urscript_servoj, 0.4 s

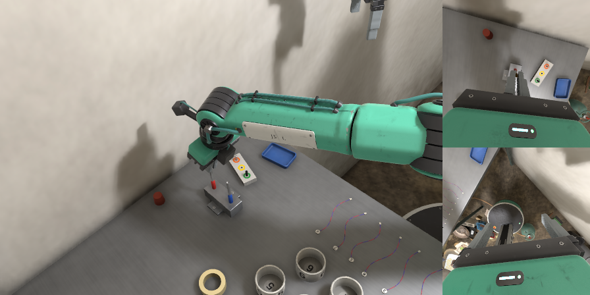R joints -27 133 44 124 -54 77 -125, 435 -248 299, 0 0 -100, 0 -100 0, 110. L joints 99 -3 -122 37 126 -61 -16, 825 -26 121, 21 -22 -95, -75 -67 -1, 5. Torso joints 639. Camera 764 568 818, 3 -68 -73, -99 7 -11
servoj([-0.4649, 2.3139, 0.7600, 2.1626, -0.9424, 1.3370, -2.1806]) # right
rq_move(0) # right
servoj([1.7202, -0.0553, -2.1374, 0.6414, 2.2044, -1.0633, -0.2759]) # left
rq_move(243) # left
set_torso([0.639])

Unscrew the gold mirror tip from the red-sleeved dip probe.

servoj([-0.4644, 2.3128, 0.7594, 2.1642, -0.9434, 1.3361, -2.1801]) # right
servoj([1.7485, -0.1038, -2.1687, 0.6950, 1.9904, -1.0836, 0.6348]) # left
rq_move(254) # left
